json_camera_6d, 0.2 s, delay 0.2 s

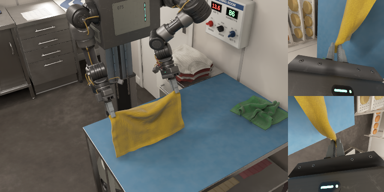R -145 86 1414, 31 95 9, 40 -4 -92, 6. L 160 -26 1550, 31 95 10, -39 4 92, 10. Base. Camera 1959, -4 -81 -58
{"right": {"position": [-0.145, 0.086, 1.414], "rotation": [0.866, -0.317, 0.387, 0.397, -0.037, -0.917], "gripper": 0.006}, "left": {"position": [0.160, -0.026, 1.550], "rotation": [-0.866, 0.320, -0.385, -0.395, 0.035, 0.918], "gripper": 0.010}, "base": [0.000, 0.000, 0.000]}

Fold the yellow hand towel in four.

{"right": {"position": [-0.146, 0.083, 1.417], "rotation": [0.862, -0.322, 0.392, 0.402, -0.039, -0.915], "gripper": 0.007}, "left": {"position": [0.164, -0.033, 1.558], "rotation": [-0.861, 0.323, -0.391, -0.402, 0.037, 0.915], "gripper": 0.005}, "base": [0.000, 0.000, 0.000]}
